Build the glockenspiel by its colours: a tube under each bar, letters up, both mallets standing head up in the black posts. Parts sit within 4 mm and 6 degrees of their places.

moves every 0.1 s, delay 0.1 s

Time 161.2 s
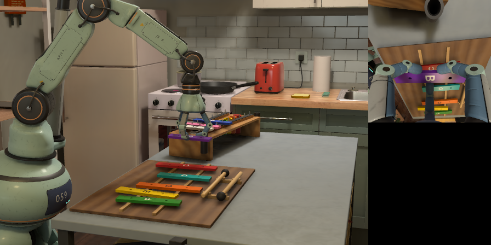C510 R502585688499600497558498418036t500475632i521511632m475515633e428480683

R513489553501502500500
R513489552501502499500
R512490551501502499500
R513491552501503500500
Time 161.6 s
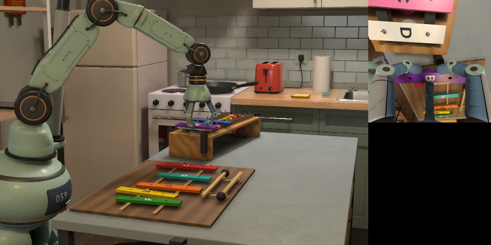C510 R508580710499600497555498417036t500475632i521511632m475515633e433484692

R513492552501502500500
R513494552502502499500
R512496552502502499500i496502499m509494495
R512499550501502500500
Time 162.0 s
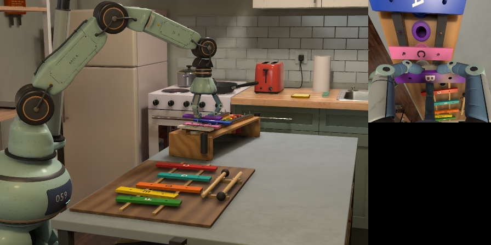C510 R514577733500600499552499415036t500475632i521512632m475515633e439492702

R510505539501502500500
R506510526
R503507512
Ri496498498m509495496
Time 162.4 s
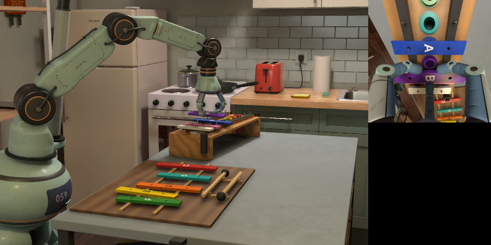C510 R517580748499600500550500414036t500475632i521512632m475514633e443499709

R500500499
hold
hold
hold
